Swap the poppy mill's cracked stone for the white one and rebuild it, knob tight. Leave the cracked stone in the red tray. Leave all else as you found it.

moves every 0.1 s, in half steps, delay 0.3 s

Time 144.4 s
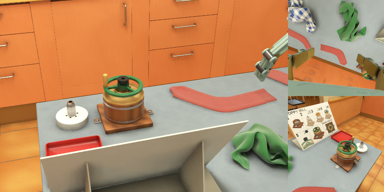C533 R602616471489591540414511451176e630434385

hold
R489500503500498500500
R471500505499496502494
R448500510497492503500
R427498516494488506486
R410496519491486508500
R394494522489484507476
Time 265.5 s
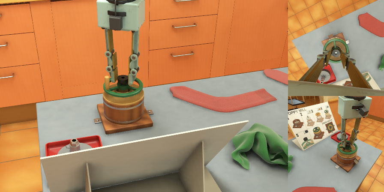C533 R489636494500600500600500491042e559489422

R500500500500420500500
R500500500500420500500
R500500500500420500500
R500500500500420500500
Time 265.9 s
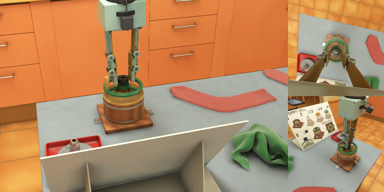C533 R489636494500600500587500549042e559489422

R500500500500420500500
R500500500499422502500
R500500500499420502500
R500500500500420500500
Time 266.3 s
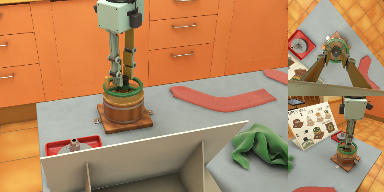C533 R489636494500600500543500590042e559489422

R500500500500420500500
R500500500500420500500
R500500500502422501500
R500500500502420501500
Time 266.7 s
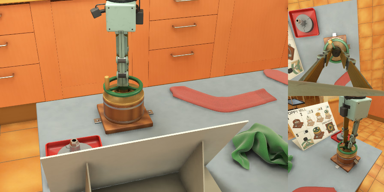C533 R489636494500600499483501599042e559489423

R500500500500420500500
R500500500500420500500
R500500500500422500500
R500500500500428500480
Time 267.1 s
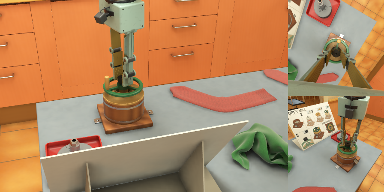C533 R489636494500600500430500571042e559489422

R500500500500456500500
R500500500
hold
hold
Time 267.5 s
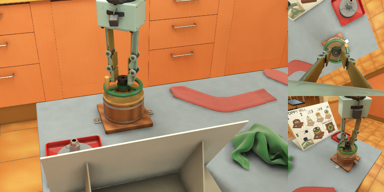C533 R489636494500600500403500524042e559489422

hold
hold
hold
hold
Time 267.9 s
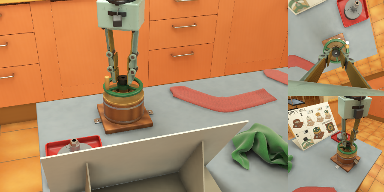C533 R489636494500600500402500522034e559489422

hold
hold
R499502502
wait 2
R500502500500534500500
R500502500500568500500
R500502500500580500500
R500502500500580500500
R500502500500580500500
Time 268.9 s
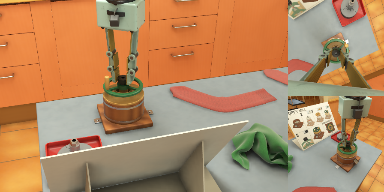C533 R489636494500600500411500546034e559489422

R500502500500580500500
R500502500500580500500
R500502500500580500500
R500502500500580500500
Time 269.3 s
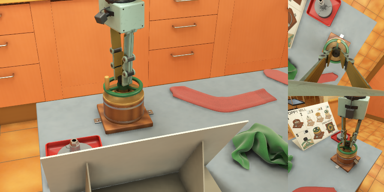C533 R489636494500600500453500588034e559489422

R500502500500580500500
R500502500500580500500
R500502500500580500500
R500502500500580500500
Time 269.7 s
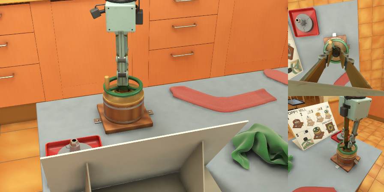C533 R489636494500600500512500599034e559489422

R500502500498580499500
R500502500498580499500
R501502498500580500500
R501502498500580500500
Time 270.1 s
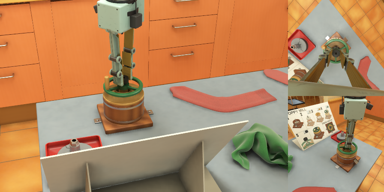C533 R489636494500600500567500574034e559489422

R501502498500580500500
R500502500498580499500
R501502498498580499500
R501502498498580499500
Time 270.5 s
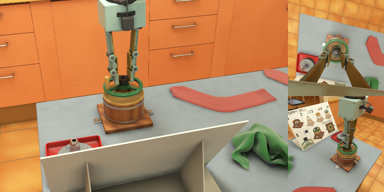C533 R489636494500600500597500522034e559489422

R501502498500580500500
R499502497500578500500
R498502499498580499500
R498502499498580499500
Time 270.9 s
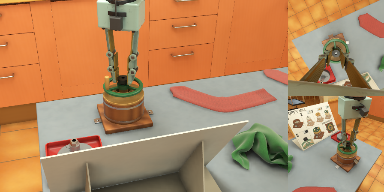C533 R489636494500600500593500463034e559489422

R500502500500580500500
R498502499499580502500
R498502499499580502500
R498502499500578500500
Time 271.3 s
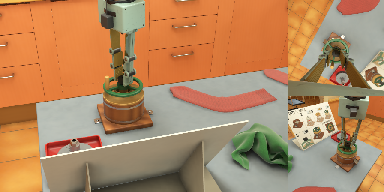C533 R489637494500600500555500416034e559489422

R498502499500580500500
R498502499500580500500
R498502499500580500500
R498502499500574500500
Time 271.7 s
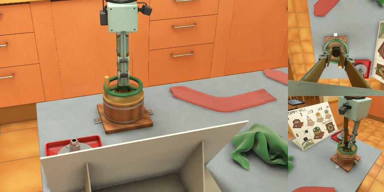C533 R489637494500600500497500400034e559489422

R498502499499546502500
hold
R497502501500502500500
hold
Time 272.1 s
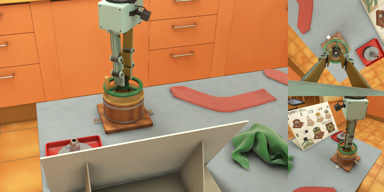C533 R489637494500600500449500414034e559489422

hold
R500500500500500500500
hold
hold
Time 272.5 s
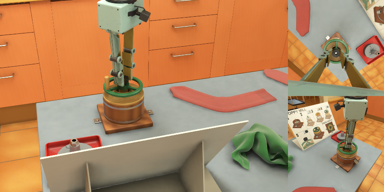C533 R489637494500600500448500415034e559489423

hold
R500500500500500500510
R500500500500500500508
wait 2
R500500500500498500500
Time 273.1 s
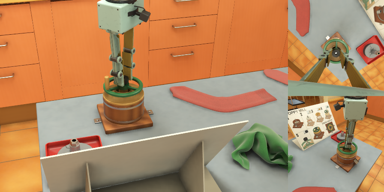C533 R489637494500600500448500415042e559489422

R500500500499474502500
R500500500499446502500
R499500502500430500500
R498502499500424500500
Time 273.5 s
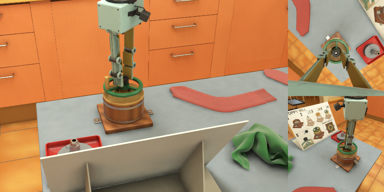C533 R489637494500600499455500411042e559489423

R498502499500422500500
R500500500500420500500
R500500500500420500500
R500500500500420500500
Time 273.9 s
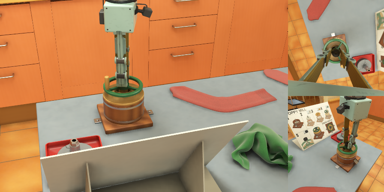C533 R489637494500600499509499400042e558489423

R500500500500420500500
R500500500499420502500
R500500500499420502500
R502500501500420500500
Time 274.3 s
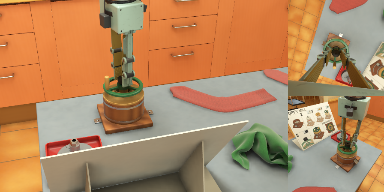C533 R489637494500600500565499424042e558489423

R500500500500420500500
R500500500500420500500
R500500500502422501500
R500500500502422501500
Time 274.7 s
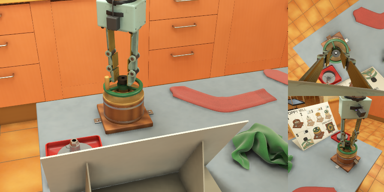C533 R489637494500600499597500475042e559489423

R500500500500420500500
R500500500500420500500
R500500500500420500500
R500498500500420500500
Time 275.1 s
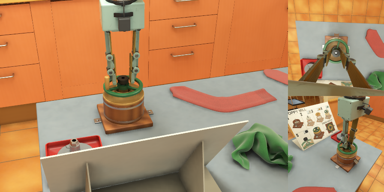C533 R489637494500600500594500534042e559489422

R500500500500420500500
R500500500500420500500
R500500500500420500500
R500500500500422500500
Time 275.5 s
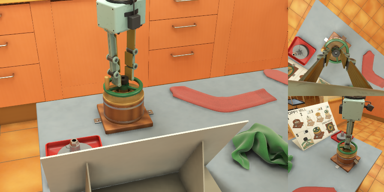C533 R489637494500600500557500582042e559489422

R500500500500422500500
R500500500500420500500
R500502500500420500500
R500500500500420500500
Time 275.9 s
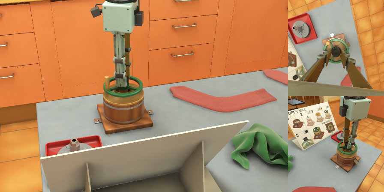C533 R489637494500600500500500600042e559489423

R500500500500420500500
R500500500500420500500
R500500500500422500500
R500500500499420502500
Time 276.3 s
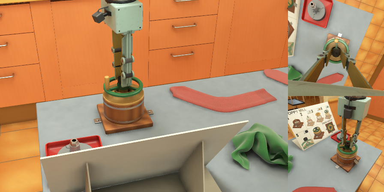C533 R489637494500600499443501582042e558489423

R500500500499420502500
R500500500500438500480
R500500500502472501500
hold
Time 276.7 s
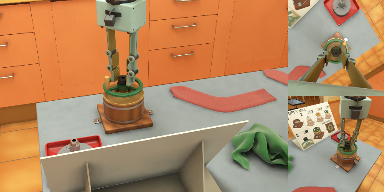C533 R489637494500600499406500534042e559489423

R500500500500500500500
hold
hold
hold
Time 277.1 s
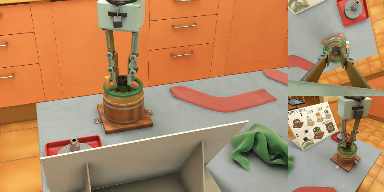C533 R489637494500600500402500522034e559489422

hold
R500500500500534500500
R500500500500568500500
R500500500500580500500
R500500500500580500500
R500500500500580500500
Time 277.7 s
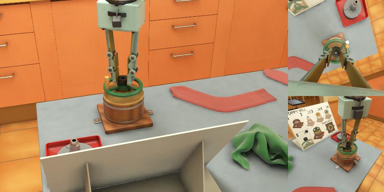C533 R489637494500600500408500539033e559489422

R500500500498580499500
R500500500498580499500
R500500500500580500500
R500500500500580500500
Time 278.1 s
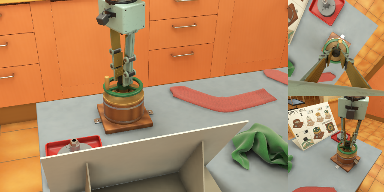C533 R489637494500600500446500584033e559489422

R500500500498580499500
R500500500498580499500
R500500500500580500500
R500500500500580500500
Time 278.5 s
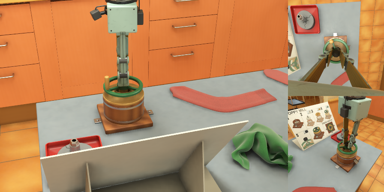C533 R489637494500600500505500600033e559489423

R500500500500580500500
R500500500500580500500
R500500500500580500500
R500500500500580500500
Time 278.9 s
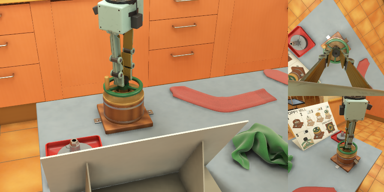C533 R489637494500600500561500579033e558489422

R500500500500580500500
R500500500500580500500
R500500500500580500500
R500500500500580500500
